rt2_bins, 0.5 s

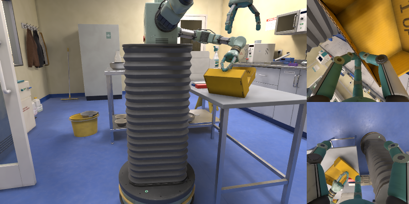R 335 -329 1179, 0 0 -100, -87 50 0, 138, tips 0 -77 146, 66 39 147, -67 39 147. L 434 -31 972, -55 -44 -71, 55 44 -71, 0, tips 0 12 146, 5 -3 146, -6 -3 146. Base. Camera -108 -1169 1071, 7 97 -25, 100 -8 -1

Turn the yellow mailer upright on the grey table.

0 128 128 128 128 128 128 7 128 128 128 128 128 128 128 128 128 108 133 101 161 83 77 255 128 128 128 128 128 128 128 128 128 128 128 128
